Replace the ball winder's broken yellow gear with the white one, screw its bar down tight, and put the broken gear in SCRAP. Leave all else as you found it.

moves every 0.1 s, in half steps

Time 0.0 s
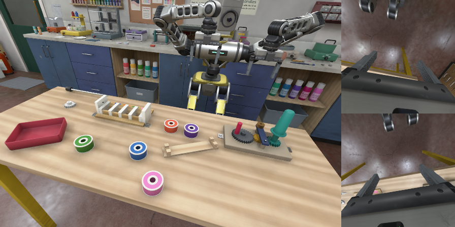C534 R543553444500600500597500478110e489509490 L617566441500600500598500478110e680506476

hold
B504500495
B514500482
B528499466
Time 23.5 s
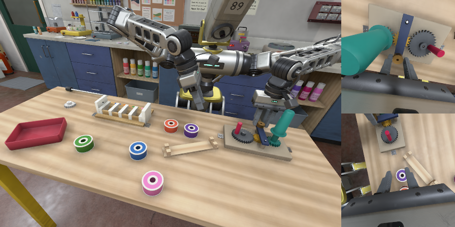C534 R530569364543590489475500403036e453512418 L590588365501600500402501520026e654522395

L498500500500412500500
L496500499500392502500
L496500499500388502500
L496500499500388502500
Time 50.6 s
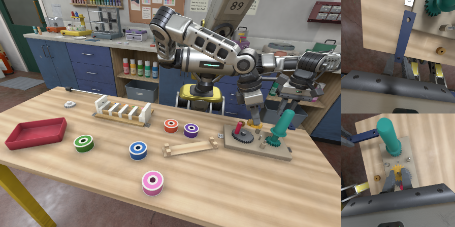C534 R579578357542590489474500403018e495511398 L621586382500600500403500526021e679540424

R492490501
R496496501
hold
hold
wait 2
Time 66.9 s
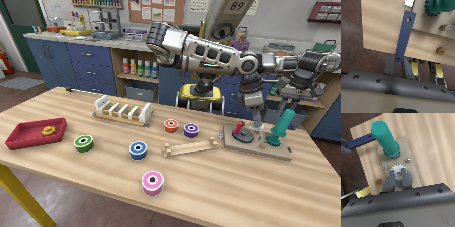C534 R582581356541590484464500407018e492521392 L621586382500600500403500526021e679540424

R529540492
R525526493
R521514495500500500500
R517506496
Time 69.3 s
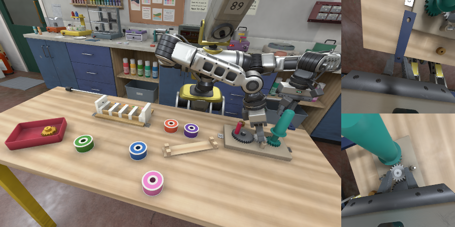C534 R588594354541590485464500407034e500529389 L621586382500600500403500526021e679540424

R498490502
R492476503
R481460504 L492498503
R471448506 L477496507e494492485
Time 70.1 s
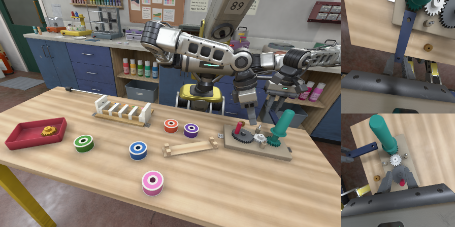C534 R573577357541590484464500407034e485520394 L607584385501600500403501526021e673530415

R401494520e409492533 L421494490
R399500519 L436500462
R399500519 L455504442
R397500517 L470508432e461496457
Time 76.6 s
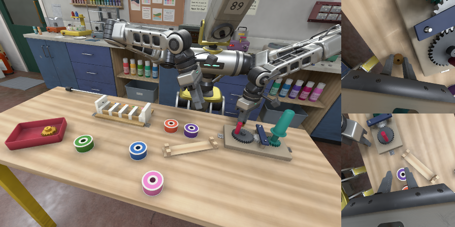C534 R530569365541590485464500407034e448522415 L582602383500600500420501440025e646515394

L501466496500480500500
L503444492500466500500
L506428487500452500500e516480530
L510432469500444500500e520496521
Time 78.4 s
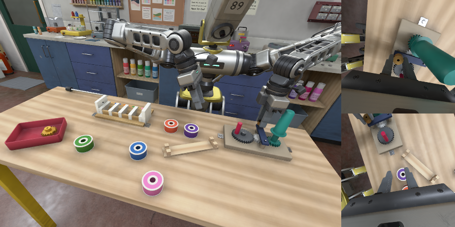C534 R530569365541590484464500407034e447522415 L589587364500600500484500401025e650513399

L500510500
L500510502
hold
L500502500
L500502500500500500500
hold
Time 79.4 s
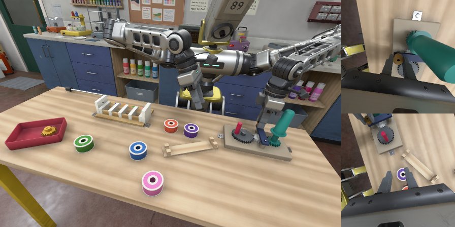C534 R530569365541590484464500407034e447522415 L589588364500600500453500412025e651516397

L500502500500612500500
L500502500500612500500e511526491
R500500500 L500502500500612500500
L500502500500612500500
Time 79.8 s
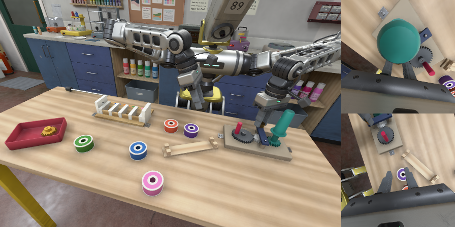C534 R530569365541590484464500407034e448522415 L590588365500600500403500476025e653520396

L500502498500604500500
L498502498500566500500
L498502498500518500510
L496502499500458500500
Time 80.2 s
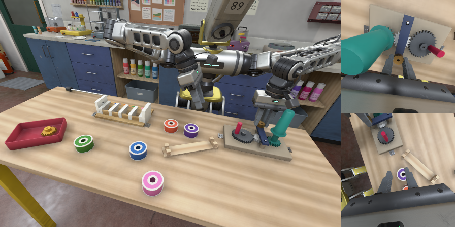C534 R530569365541590484464500407034e448522415 L590588365500600500403500523028e654522395

L496502499500412500500e496492501
L498500500500392500500
L500498500500390500500
L500498498500390500500
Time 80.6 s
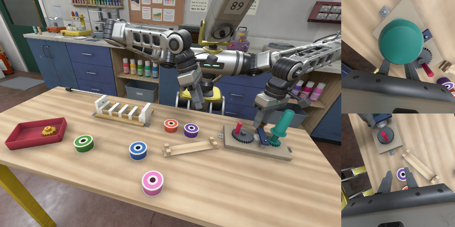C534 R530569365541590485464500407034e447522415 L589588365500600500412500452035e653519396

L498498498500388500500
L498498500500388500500e491480507
L500498500500396500500
L500500500500436500500
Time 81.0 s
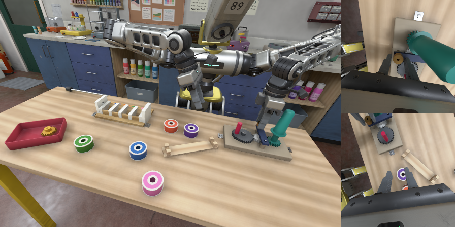C534 R530569365541590484464500407034e448522415 L589588364500600500475500403035e651514398

L500500500500484500465
L500500500500542500500
L502500500500588500500
L502502500500608500500
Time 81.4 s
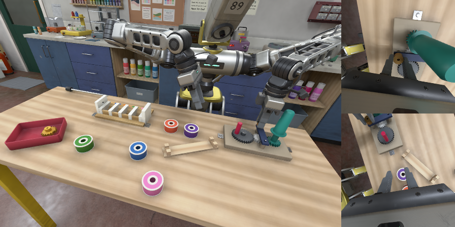C534 R530569365541590484464500407034e448522415 L589588365500600500453500412026e651516398

L502502500500612500500
L500502498500614500500
L500502498500614500500e509526491
L500502498500612500500
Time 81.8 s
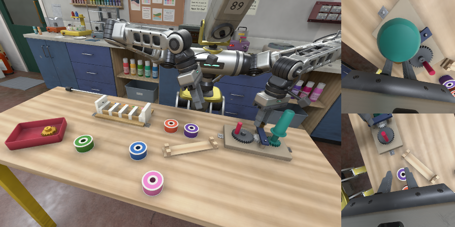C534 R530569365541590484464500407034e448522415 L590588365500600500403500476026e653520396

L501502496500604500500
L499502496500566500500
L499502496498516500510
L496502498498458500500
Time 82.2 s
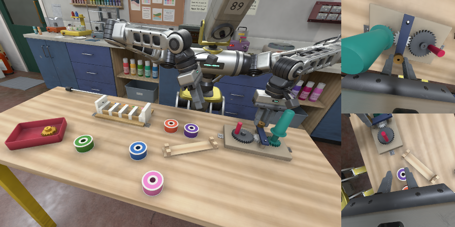C534 R530569365541590484464500407034e448522415 L590588365500600500403500523031e654522396

L496502498500412500500e494488501
L498500500500392500500
L498498500500390500500
L498500500500390500500e493484505
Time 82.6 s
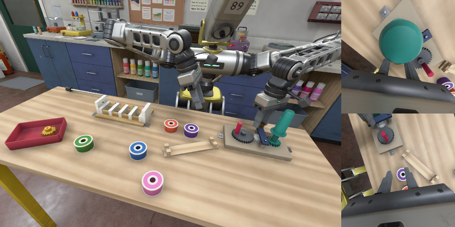C534 R530569365541590484464500407034e448522415 L589588365500600500412500452036e652519396

L500500500500388500500
L500500500500388500500
L498498498500396500500
L500500498500436500500
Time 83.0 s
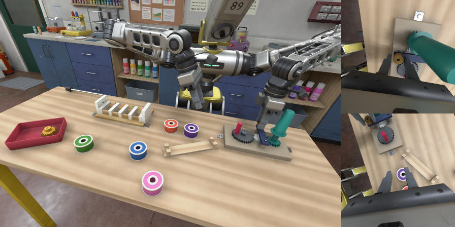C534 R530569365541590484464500407034e448522415 L589588364500600500475500403036e650514398

L500500500500486500465
L500500502500542500500
L500500500500588500500
L500500500500608500500
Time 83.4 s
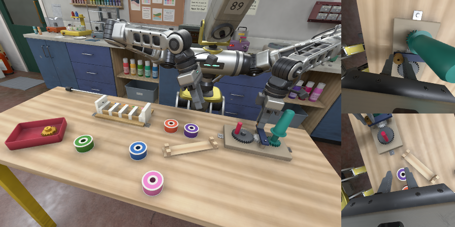C534 R530569365541590484464500407034e448522415 L589588365500600500453500412026e651516397

L500500500500612500500
L500500500500612500500e513526492
L500500498500612500500
L500500498500612500500
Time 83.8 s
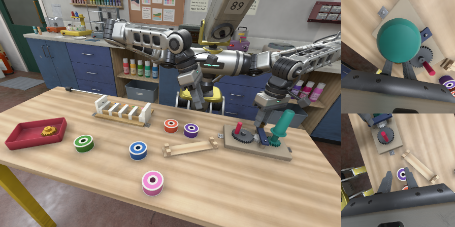C534 R530569365541590484464500407034e448522415 L590588365500600500403500476026e653521396

L500500498500604500500
L498500498500566500500
L496500498500516500510
L496500498500458500500e498498500
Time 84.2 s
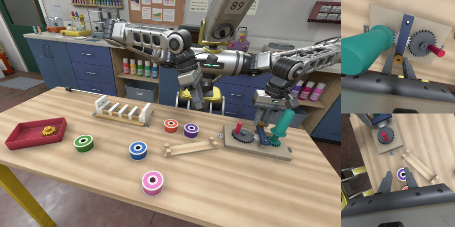C534 R530569365541590484464500407034e448522415 L590588365500600500403500524031e654522395

L496500498500412500500
L498500500500392500500
L498500500500388500500
L500500500500388500500e493484505
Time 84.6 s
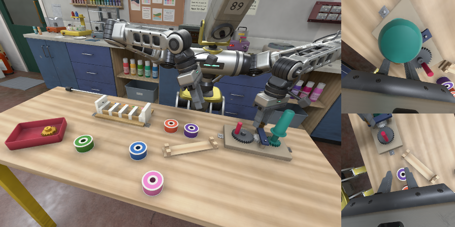C534 R530569365541590484464500407034e447522415 L589588365500600500412500452036e652519396

L500500500500388500500
L500500500500390500500
L498500498500398500500
L500500500500436500500
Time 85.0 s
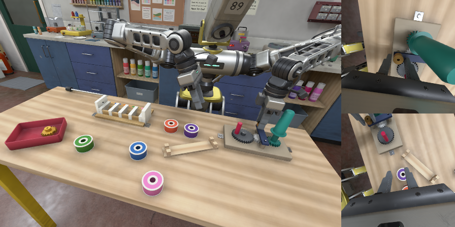C534 R530569365541590484464500407034e448522415 L589588364500600500474500403036e650515398

L500500500500484500465
L500500500500542500500
L500500500500588500500
L502500500500608500500
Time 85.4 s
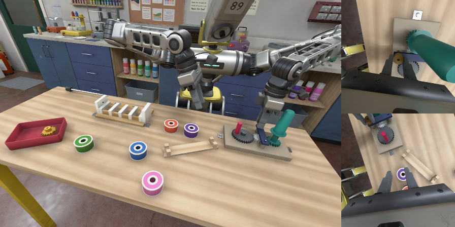C534 R530569365541590484464500407034e448522415 L589588365500600500453500412026e651516398

L500500500500612500500e511526489
L500500498500612500500
L500500498500612500500
L500500498500612500500
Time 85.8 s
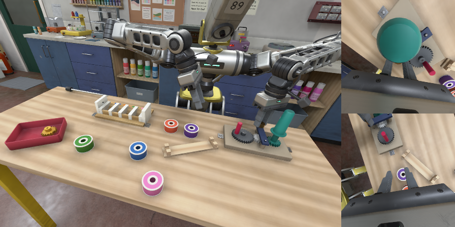C534 R530569365541590484464500407034e448522415 L590588365500600500403500476026e654520396

L500500498500604500500
L498500498500566500500
L496500498500516500510e501508496
L496500498498458500500
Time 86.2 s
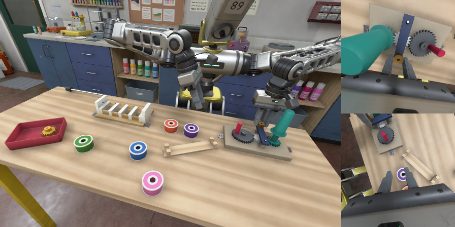C534 R530569365541590484464500407034e448522415 L590588365500600500403500523032e654523395

L496500498500412500500
L498500500500392500500
L498500500500388500500e492484503
L498500500500388500500
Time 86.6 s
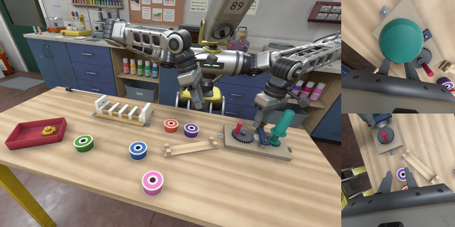C534 R530569365541590484464500407034e447522415 L589588365500600500412500452036e653519396

L500500498500390500500
L500500500500390500500
L498500500500396500500
L500500500500434500500
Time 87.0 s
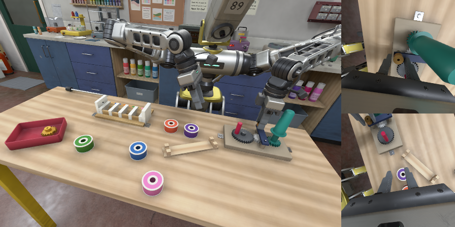C534 R530569365541590484464500407034e448522415 L589588365500600500474500403036e650514398

hold
hold
hold
L500500500500546500464
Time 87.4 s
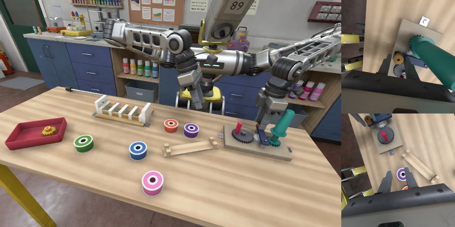C534 R530569365541590485464500407034e448522415 L589588364500600500484500401036e650514398

L500500500500592500500
L502502500500610500500e513530490
L502502500500612500500
L502502498500612500500
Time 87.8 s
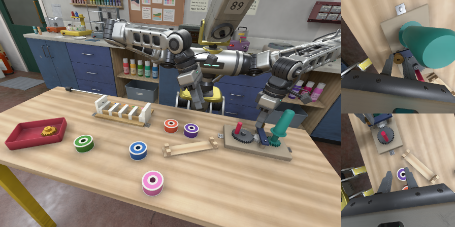C534 R530569365541590484464500407034e448522415 L589588365500600500421500439026e653519397

L500502498500612500500
L501502496500610500500
L501502496500604500500e505520493
L499502496500566500500
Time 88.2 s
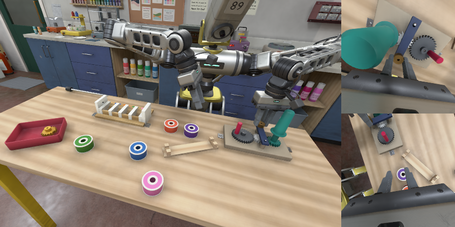C534 R530569365541590484464500407034e448522415 L590588365500600500401500516026e654523396

L499502496500516500510
L497502496498456500500
L496502498500410500500
L498498500500392500500e494484503
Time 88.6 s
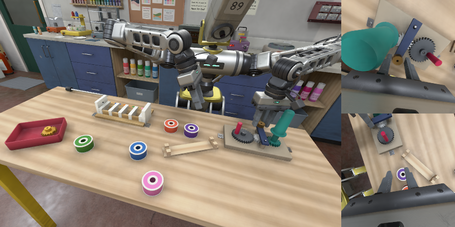C534 R529569365541590484464500407034e447522415 L589588364500600500400500492036e654521396

L500498500500390500500
L500500500500390500500
L498500500500388500500
L498500500500388500500e489482505
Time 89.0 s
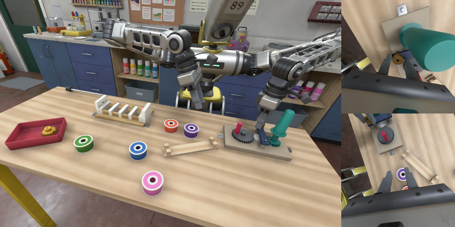C534 R530569365541590484464500407034e448522415 L589588364500600500439500421036e652517397

L498500498500396500500
L500500498500436500500
L500500500500484500465
L500500502500542500500
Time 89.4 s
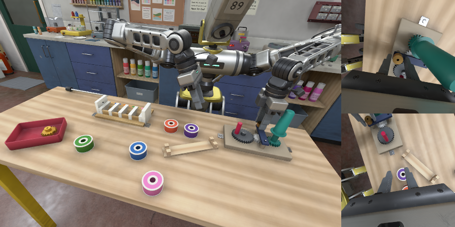C534 R530569365541590484464500407034e448522415 L589588364500600500483500402026e651515398

L500500500500588500500
L500500500500608500500
L500500498500612500500
L500500498500612500500
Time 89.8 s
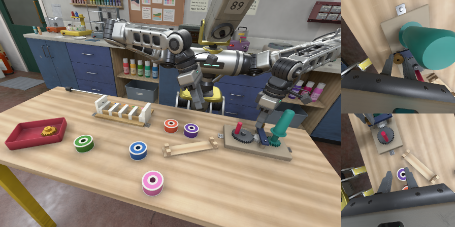C534 R530569365541590484464500407034e448522415 L589588365500600500421500438026e652518396

L500500498500612500500e511526493
L500500498500612500500
L501500496500604500500
L499500496500566500500
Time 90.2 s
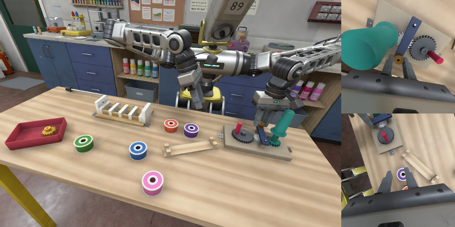C534 R530569365541590484464500407034e448522415 L590588365500600500401500515026e654523395

L499500496500516500510
L496500498498458500500
L496500498498412500500e496488501
L498500500500392500500
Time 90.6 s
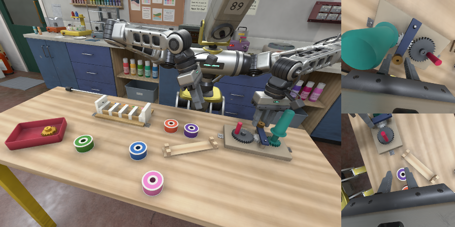C534 R529569365541590484464500407034e447522415 L589588364500600500400500492036e654522395

L500502500500388500500
L500500500500388500500
L498500500500390500500
L498500498500390500500e491484505
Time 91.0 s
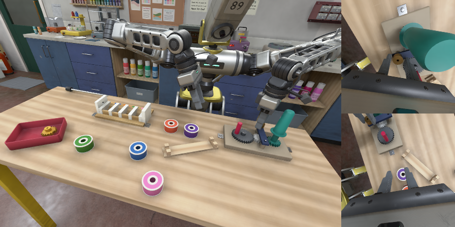C534 R530569365541590485464500407034e448522415 L589588364500600500439500421036e652517397

L498500498500396500500
L500500500500434500500
L500498500500484500465
L502500502500544500500
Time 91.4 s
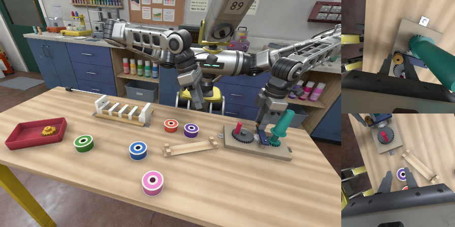C534 R530569365541590484464500407034e448522415 L589588364500600500483500402026e650515398

L500500500500588500500
L500500500500608500500
L500500498500612502500
L500500498500612500500
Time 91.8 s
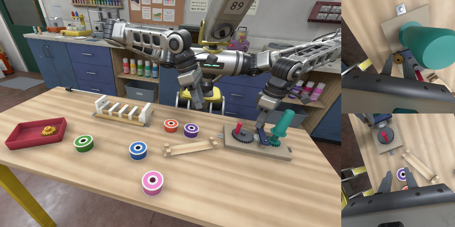C534 R530569365541590484464500407034e448522415 L589588365500600500421500439026e652518396

L500500498500612500500e511526491
L500500498500612500500
L501500496500604500500
L499500496500566500500
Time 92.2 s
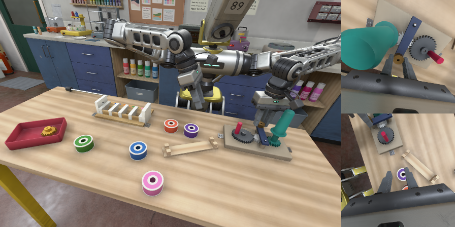C534 R530569365541590484464500407034e448522415 L590588365500600500401500515026e654523395

L499500496500516500510
L496500498500458500500
L496500498500412500500
L498500500500392500500e496486503
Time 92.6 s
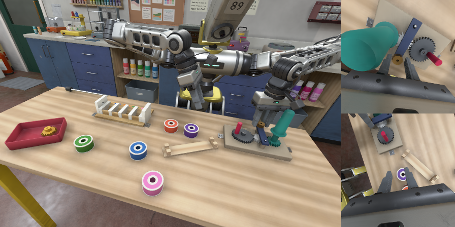C534 R529569365541590485464500407034e447522415 L589588364500600500400500492036e654521395

L498500500500388500500
L500500500500388500500
L498500500500388500500
L500500500500390500500e491482507
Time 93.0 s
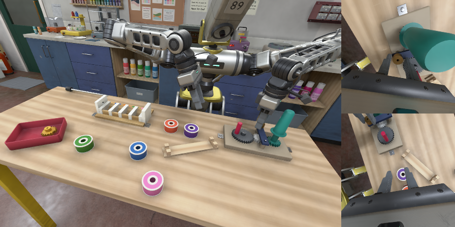C534 R530569365541590484464500407034e447522415 L589588364500600500439500421036e652517397

L500500498500398500500
L500500498500434500500
L498500500500484500464
L500500502500544500500
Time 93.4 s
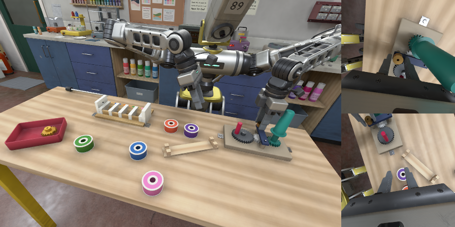C534 R530569365541590484464500407034e448522415 L589588364500600500483500402026e651515398

L500500500500588500500
L500500500500608500500
L500500500500612500500
L500500498500612500500e511526491
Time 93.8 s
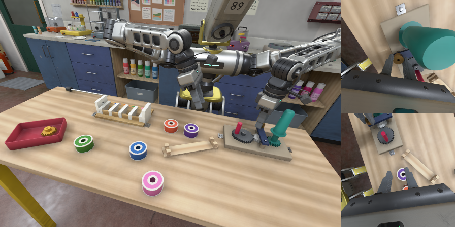C534 R530569365541590484464500407034e448522415 L589588365500600500421500439026e652518396

L500500498500612500500
L500500498500612500500
L500500498500604500500
L498500498500566500500
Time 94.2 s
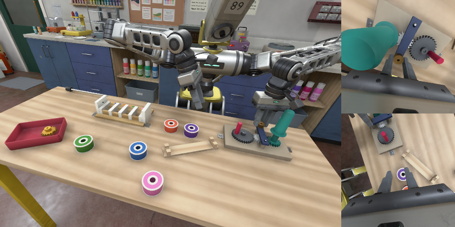C534 R530569365541590484464500407034e448522415 L590589365500600500401500515026e654523395

L498500498500516500510
L496500498500458500509e500498500
L496500498500412500500
L498500500500392500500
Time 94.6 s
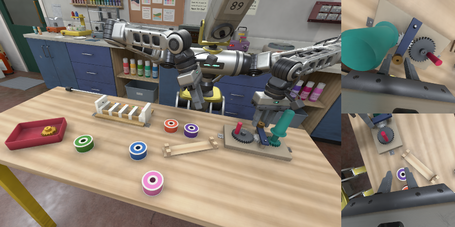C534 R530569365541590484464500407034e447522415 L589589365500600500400500492035e654522395

L500500500500390500500
L500500500500390500500e493484505
L498500500500388500500
L498500500500388500500
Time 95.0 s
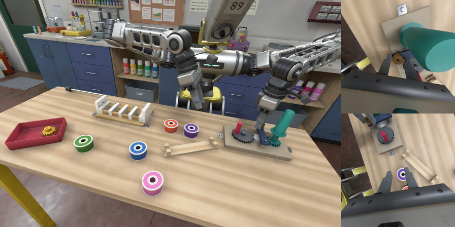C534 R530569365541590485464500407034e448522415 L589589364500600500439500421035e652518397

L500500498500396500500
L500500498500436500500
L500500500500476500500
hold
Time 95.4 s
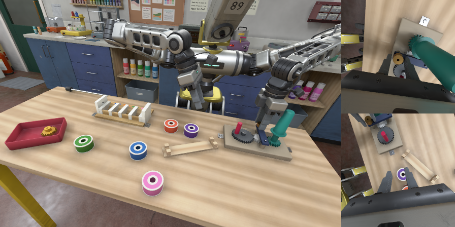C534 R530569365541590484464500407034e448522415 L589589364500600500485500401035e650515398

hold
hold
L500500500500548500465
L500500500500594500500
